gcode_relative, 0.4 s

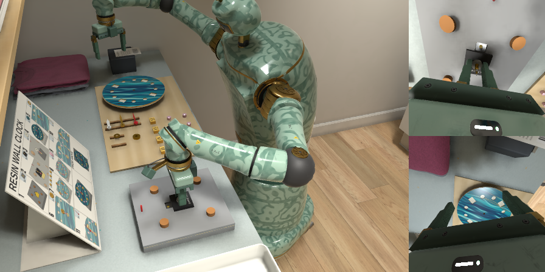R 583 -382 160, 1 1 -100, -90 -43 -1, 110. L 500 382 51, -1 0 -100, 0 -100 0, 23. Base. Camera 668 1103 820, -25 -76 -60, -95 31 1

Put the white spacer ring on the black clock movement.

T1 G91 G1 X0.3 Y0.0 Z-6.9 A0.0 B0.0 C0.0 S80.0
T2 G91 G1 X-0.1 Y-3.2 Z28.1 A0.0 B0.1 C-0.5 S75.6
